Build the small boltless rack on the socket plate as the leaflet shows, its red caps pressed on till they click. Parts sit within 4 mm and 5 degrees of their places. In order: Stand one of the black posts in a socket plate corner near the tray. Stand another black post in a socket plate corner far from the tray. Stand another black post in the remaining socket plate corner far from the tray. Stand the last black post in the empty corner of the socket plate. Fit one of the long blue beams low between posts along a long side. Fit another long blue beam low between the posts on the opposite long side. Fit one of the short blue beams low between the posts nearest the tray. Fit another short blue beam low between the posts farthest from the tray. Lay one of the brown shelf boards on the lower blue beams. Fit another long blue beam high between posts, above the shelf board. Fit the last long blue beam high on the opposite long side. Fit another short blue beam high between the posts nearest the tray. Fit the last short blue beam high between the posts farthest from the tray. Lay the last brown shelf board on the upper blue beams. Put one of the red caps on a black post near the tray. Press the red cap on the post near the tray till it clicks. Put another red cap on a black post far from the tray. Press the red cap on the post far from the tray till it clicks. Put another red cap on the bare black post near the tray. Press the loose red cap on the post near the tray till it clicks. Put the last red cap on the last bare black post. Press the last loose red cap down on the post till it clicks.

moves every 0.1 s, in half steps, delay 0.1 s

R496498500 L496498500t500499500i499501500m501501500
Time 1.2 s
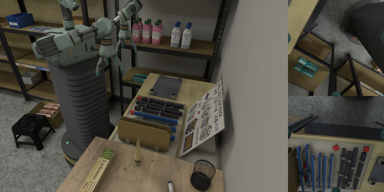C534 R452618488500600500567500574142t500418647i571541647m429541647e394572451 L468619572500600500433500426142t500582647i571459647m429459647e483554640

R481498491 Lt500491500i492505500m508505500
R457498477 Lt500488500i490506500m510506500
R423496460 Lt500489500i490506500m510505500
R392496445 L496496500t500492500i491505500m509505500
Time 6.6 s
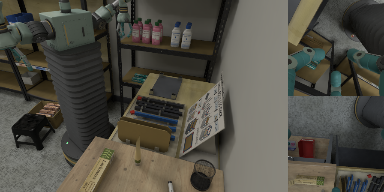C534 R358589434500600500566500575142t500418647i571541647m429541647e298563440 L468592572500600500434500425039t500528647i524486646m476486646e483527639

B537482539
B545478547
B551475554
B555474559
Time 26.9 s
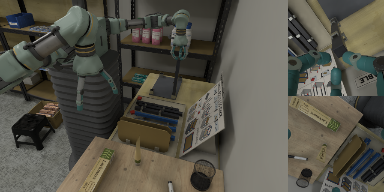C534 R456590384500600500526500597142t500418647i571541647m429541647e396563364 L562611521507600500535498594021t500521644i515491644m485491643e523569578

L532594405
L514614413499500503500t500501501m498499501
L501620423499496503500
L487624431500494504500
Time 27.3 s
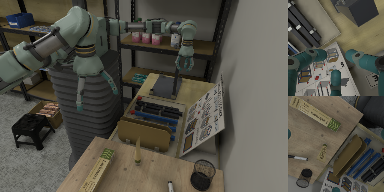C534 R456590383499600500526500597142t500418647i571541647m429541647e396563364 L567628504504600500537499593034t500526646i522488646m479488646e526580562

L477626438500492504500
L468628442500492504500
L464628448499492503500
L458628455499494503500
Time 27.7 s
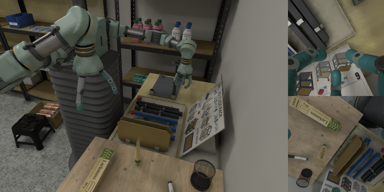C534 R456590384500600500526500597142t500418647i571541647m429541647e396563364 L563651493501600500533500594035t500526647i522487647m478487646e523595551

L458622464498496501500
L465602476e478558470
L474576485e484536479
L485542496e493516484
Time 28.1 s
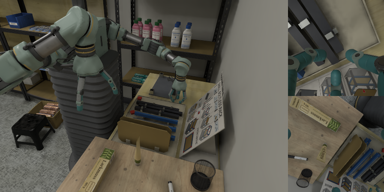C534 R456590383500600500526500597142t500418647i571541647m429541647e396563364 L557670486500600500531500595035t500526647i522487647m478487646e520605546

L492518501e496508491
L497502503e499500494
hold
L499496503
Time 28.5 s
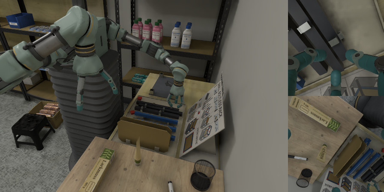C534 R456590384500600500526500597142t500418647i571541647m429541647e396563364 L556676485500600500531500595035t500526647i522487647m478487646e519607546

hold
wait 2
L500520504500498500500
L501542508500496500500
L499550507
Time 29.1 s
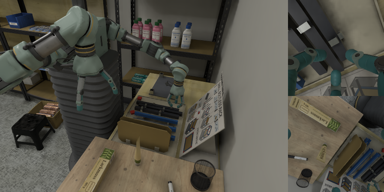C534 R456590384500600500526500597142t500418647i571541647m429541647e396563364 L556678485500600500530500595035t500526647i522487647m478487646e518609545

L501534506500496500500
L501516508500496500500
L502508514500492500500
L502512519500492500500
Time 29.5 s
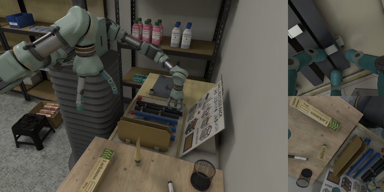C534 R456590383500600500526500597142t500418647i571541647m429541647e396563364 L557684486500600500528501596035t500526647i522487646m479487646e517611544

L503520521500492500500
L502530519502494499500
L501540517t500495500i501499501m502503501
L499540513i502498502
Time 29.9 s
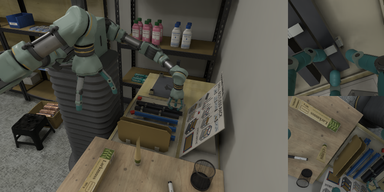C534 R455590384500600500526500597142t500418647i571541647m429541647e397563364 L557685488500600499524501597033t500525647i522490645m480489645e517612545

Lt500499500m502499502
Lm503502501
Lt500491496i491503497m509506495
Lt500482492i481508491m517511489
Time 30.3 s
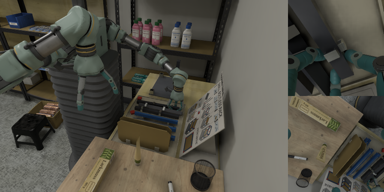C534 R456590384499600500526500597142t500418647i571541647m429541647e397563364 L558689490499600500523500597031t500525647i522491646m482489647e516614545

Lt500475488i473512485m523514484
Li479512487m516514488
Lt500475488i490513492m508514493
Lt500476489i495513495m505514495
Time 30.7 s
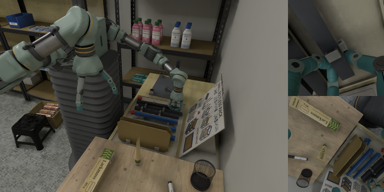C534 R456590384500600500526500597142t500418647i571541647m429541647e396563364 L558689489500600500523500597014t500523646i507491641m495491641e516614544

L496498500498500501500i496514495m504515495
Li496515494
L496494500
L494472501t500476488i497516494m502516495
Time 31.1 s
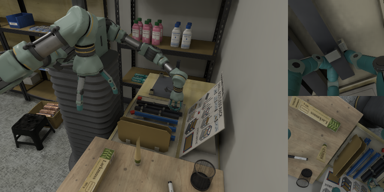C534 R456590384500600500526500597142t500418647i571541647m429541647e396563364 L557689489500600500523500597014t500523647i507491641m495491641e516614544

L490442502
L487412506500500504500t500475488i498517494m501516496
L480398509502500510500
L472390510504500518500t500475487i498517493m499516496
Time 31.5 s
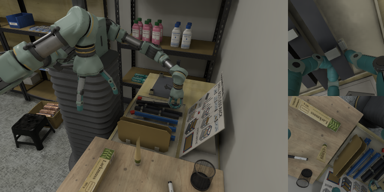C534 R456590383500600500526500597142t500418647i571541647m429541647e396563364 L556679489499600500523500597014t500524647i508492642m495491642e519607549

L465390511504500520500
L457394512505500522500i499518494m498516497
L451398513505500522500
L446404515505500522500m496516497
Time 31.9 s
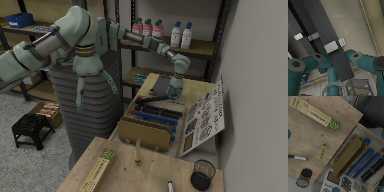C534 R456590384500600500526500597142t500418647i571541647m429541647e396563364 L550661491487599503523500597015t500524647i509492642m495492642e523596552

L439408516505500522500
L432414519505500522500
L426418520505500522500
L420424522506500524500
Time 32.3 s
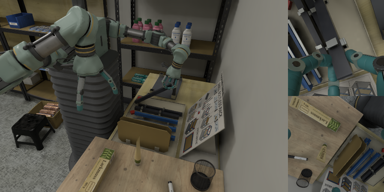C534 R456590384500600500526500597142t500418647i571541647m429541647e396563364 L538645493475597506523500597015t500524647i511493643m494492642e525588556

L416430522506500524500
L412438524506500524500e501492517
L413442525505500522500
L433436532503496516500t500473486i496517492m496516498
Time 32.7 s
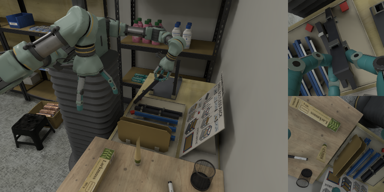C534 R456590384500600500526500597142t500418647i571541647m429541647e396563364 L523633497463592509523500597016t500524647i511493643m493492642e525585560

L461424541500492509500
L510422568497474497500
L548432594494458485500
L576448617491444475500
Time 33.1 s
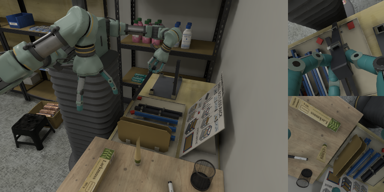C534 R456590383500600500526500597142t500418647i571541647m429541647e396563364 L519621505460591505514501599016t500524647i511493643m493492643e524581573

L583460627492442473500
L582470630496442471500
L581476628500442470500
L580480626502442471500
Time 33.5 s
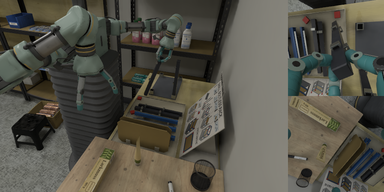C534 R456590384500600500526500597142t500418647i571541647m429541647e396563364 L534614527477597489479506598016t500524647i511493643m493492643e518578597

L578482627506440469500
L577482630509440470500
L575484631512438468500
L574486631515438469500
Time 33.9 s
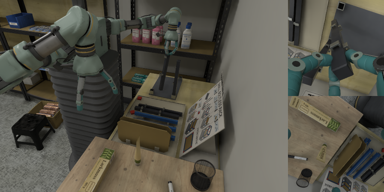C534 R456590384500600500526500597142t500418647i571541647m429541647e396563364 L549612550500599488446510584016t500524647i511493643m493492643e509576612

L571490630519436468500
L568492629523434468500
L564496620526432471500
L549506596524438476500
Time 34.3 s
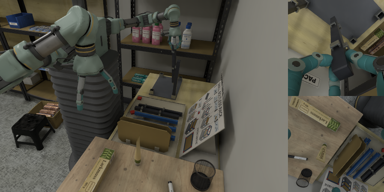C534 R456590384500600500526500597142t500418647i571541647m429541647e396563364 L563610574521598505420515558016t500524647i510493643m492492643e503575619

L534514566522450481500t501472485
L515512533515470489500
L503504512
hold
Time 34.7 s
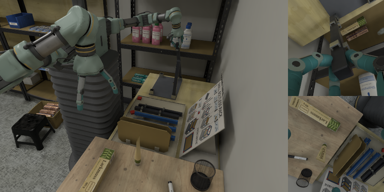C534 R456590384500600500526500597142t500418647i571541647m429541647e396563364 L569613586527594523408518535016t500524647i510493643m492492643e503575619

L496496500
hold
hold
hold
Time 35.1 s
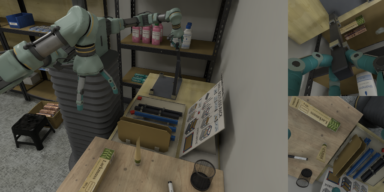C534 R456590384500600500526500597142t500418647i571541647m429541647e396563364 L569613586527593523408518535016t500524647i510493643m492492643e503575619

L499498498i497516493
hold
hold
hold
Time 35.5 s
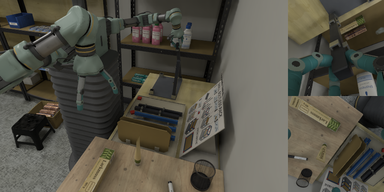C534 R456590384500600500526500597142t500418647i571541647m429541647e396563364 L569613585527593523408518535016t500524647i510493642m492492643e504575619

L504500509499498498500
L512504521499496498500
L519508529499494498500
L519506529
